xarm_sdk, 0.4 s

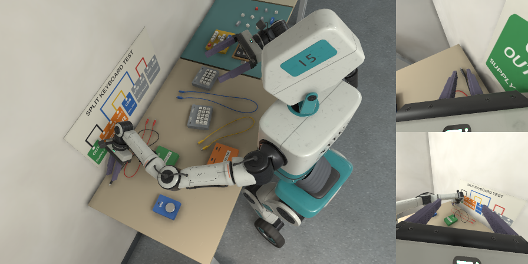R 397 79 1204, 41 89 -20, 91 -42 -5, 128. L 558 624 848, -2 64 -77, 100 2 0, 30. Base. Camera -163 544 2017, 43 -25 -87, -69 -71 -14
right.set_servo_cartesian([397.4, 79.1, 1203.7, -167.3, -77.9, 52.6])
right.set_gripper_position(850)
left.set_servo_cartesian([558.2, 624.2, 848.2, 179.9, -40.0, 91.5])
left.set_gripper_position(197)
base.move(0.0, 0.0, 0.0)

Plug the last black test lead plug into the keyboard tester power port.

right.set_servo_cartesian([397.3, 79.1, 1203.7, -167.3, -77.9, 52.6])
left.set_servo_cartesian([562.7, 631.5, 837.6, 180.0, -37.2, 82.9])
base.move(0.1, 0.0, 0.0)
